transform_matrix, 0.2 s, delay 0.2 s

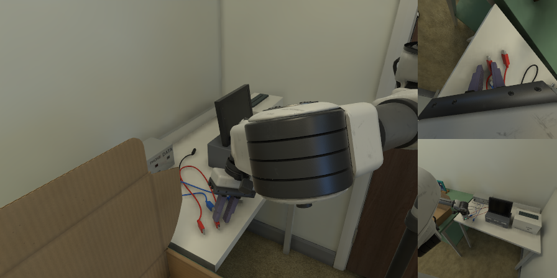R 610 34 25, 26 28 -93, 76 53 37, 19. Base. Camera 456 534 520, 30 -83 -46, -95 -31 -4
matrix: -0.595 0.762 0.255 0.610 0.800 0.531 0.279 0.034 0.077 0.370 -0.926 0.025; gripper: 0.019
base: 0.000 0.000 0.000

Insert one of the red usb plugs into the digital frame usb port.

matrix: -0.595 0.762 0.255 0.613 0.800 0.531 0.278 0.037 0.077 0.370 -0.926 0.024
